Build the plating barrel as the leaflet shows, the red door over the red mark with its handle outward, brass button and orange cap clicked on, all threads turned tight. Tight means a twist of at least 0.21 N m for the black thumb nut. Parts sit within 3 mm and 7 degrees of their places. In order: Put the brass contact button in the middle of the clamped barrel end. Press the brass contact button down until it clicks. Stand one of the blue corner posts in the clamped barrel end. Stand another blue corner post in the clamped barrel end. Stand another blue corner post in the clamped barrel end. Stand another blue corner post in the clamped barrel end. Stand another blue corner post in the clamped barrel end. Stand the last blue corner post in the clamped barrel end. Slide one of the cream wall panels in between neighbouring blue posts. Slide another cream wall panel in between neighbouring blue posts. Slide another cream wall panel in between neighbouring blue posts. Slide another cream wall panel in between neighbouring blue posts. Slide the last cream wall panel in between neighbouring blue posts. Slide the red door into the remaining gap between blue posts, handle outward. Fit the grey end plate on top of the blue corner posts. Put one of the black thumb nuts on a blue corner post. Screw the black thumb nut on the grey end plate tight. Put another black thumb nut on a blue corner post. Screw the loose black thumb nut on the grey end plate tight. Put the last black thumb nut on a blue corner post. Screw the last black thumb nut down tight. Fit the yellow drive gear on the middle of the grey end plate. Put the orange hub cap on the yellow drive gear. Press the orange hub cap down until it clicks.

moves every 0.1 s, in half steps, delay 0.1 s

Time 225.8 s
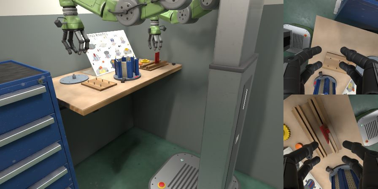C523 R521559595499600499551500414049t518467647i518533647m482532646r482468646e563505531 L423538466501600500409501542038t518527646i518473646m482474646r482527647e490500438

R525498531503462498500
R512498511502482499500
R505498503
hold
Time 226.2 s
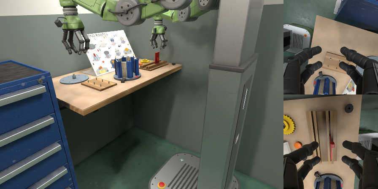C523 R527559603500600500575500434049t518467647i518532647m482532646r482468646e564503536 L424538467501600500409501542038t518527646i518473646m482474646r482527647e490500438

hold
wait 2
R500498497
R499498496
hold
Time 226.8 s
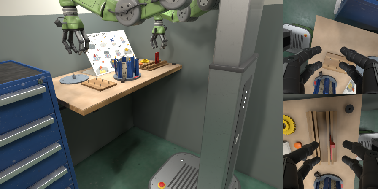C523 R527559603500600500575500434049t518467647i518532647m482532646r482468646e564503535 L423538467501600500409501542038t518527646i518473646m482474646r482527647e490500438

hold
hold
R502514499
R503528498
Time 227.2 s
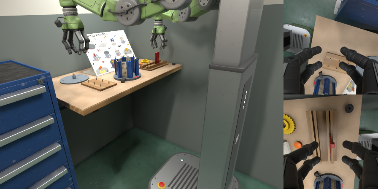C523 R527559603500600500575500434049t518467647i518532647m482532646r482468646e564503535 L423538466501600500409501542038t518527646i518473646m482474646r482527647e490500438

R502536496
R502532499e500500500 Le498502501
R500530497
R502526496
